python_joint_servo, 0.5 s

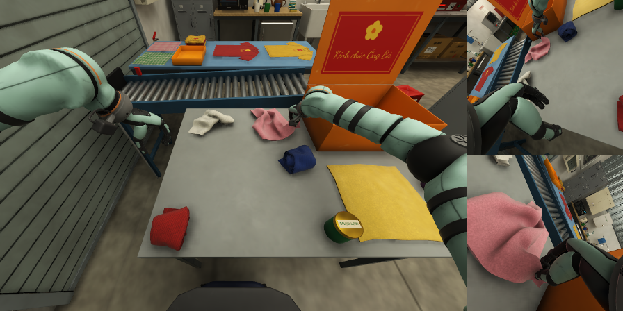R joints 88 51 -74 63 73 -57 42, 750 -257 45, 11 -24 -96, 97 24 5, 0, tips 11 30 104, 18 42 105, 4 44 107. L joints 87 81 -55 117 118 -86 44, 497 207 171, -16 13 -98, -75 63 20, 44, tips 12 -11 104, 18 -67 105, 3 -68 106. Torso joints 150. Base. Head 0 36. Camera 213 0 474, 64 0 -77, 0 -100 0
right.servo_j([1.535, 0.884, -1.283, 1.104, 1.279, -1.003, 0.727])
right.gripper.move(0.000)
right.move_thumb(0.011, 0.030, 0.104)
right.move_index(0.018, 0.042, 0.105)
right.move_middle(0.004, 0.044, 0.107)
left.servo_j([1.517, 1.410, -0.964, 2.041, 2.067, -1.504, 0.769])
left.gripper.move(0.044)
left.move_thumb(0.012, -0.011, 0.104)
left.move_index(0.018, -0.067, 0.105)
left.move_middle(0.003, -0.068, 0.106)
torso.move(0.150)
base.move(0.000, 0.000, 0.000)
head.move(0.001, 0.621)

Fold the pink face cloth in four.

right.servo_j([1.641, 0.886, -1.244, 1.124, 1.385, -1.180, 0.794])
right.move_thumb(0.019, 0.070, 0.079)
right.move_index(0.016, 0.018, 0.089)
right.move_middle(0.004, 0.026, 0.096)
left.servo_j([1.516, 1.410, -0.964, 2.042, 2.066, -1.504, 0.769])
left.move_middle(0.003, -0.067, 0.105)
